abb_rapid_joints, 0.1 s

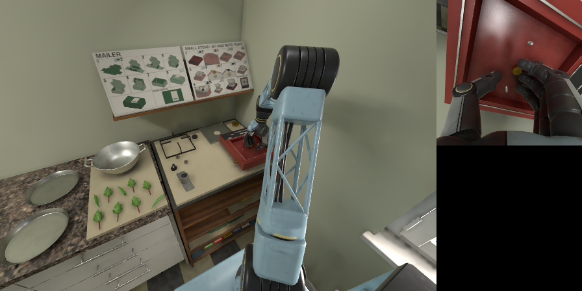R joints 39 30 4 98 2 50 -55, 627 -389 88, 7 2 -100, 94 32 7, 33, tips 0 -27 175, 30 25 177, 0 29 179, -30 25 178. Torso joints 471. Camera 17 165 724, 70 -35 -63, -45 -89 0
MoveAbsJ [38.9,29.9,4.2,98.0,1.7,49.8,-55.3], vmax, fine, tool0;
g_MoveTo 33.0;
Set_thumb [0.0,-26.8,175.5];
Set_index [30.3,24.6,177.4];
Set_middle [0.0,29.5,178.6];
Set_ring [-30.3,25.4,177.9];
Set_torso [470.9];

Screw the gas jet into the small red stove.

MoveAbsJ [37.1,31.5,4.2,95.2,1.5,50.6,-53.4], vmax, fine, tool0;
g_MoveTo 29.0;
Set_thumb [0.0,-29.4,176.3];
Set_index [30.3,25.1,177.5];
Set_middle [0.0,22.7,177.0];
Set_ring [-30.3,25.2,177.6];
